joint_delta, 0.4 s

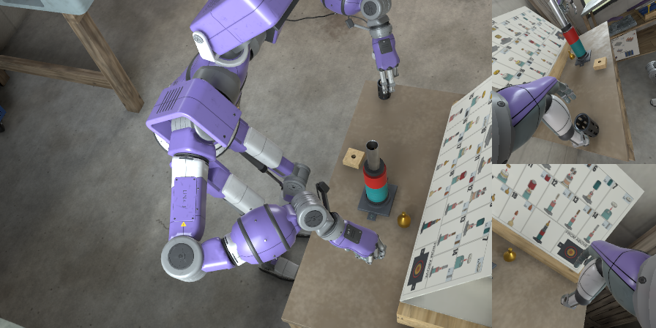R joints 56 73 -39 124 47 -66 49, 471 -292 185, 0 0 -100, 100 0 0, 43, tips 15 7 124, 15 86 125, 7 44 75, -10 40 66. L joints 6 61 7 114 88 -61 -50, 363 302 91, 0 -3 -100, -51 86 -3, 79, tips 15 0 125, 24 -94 125, 6 -94 125, -10 -40 65. Torso joints 432. Base. Camera 709 -817 1527, -38 42 -82, 91 35 -23

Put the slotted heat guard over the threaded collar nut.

R501499500500500499500501t499500500i500500501m500500499r500501499 L482502517499501502483501t500500500m500499500r500500500 B500500500
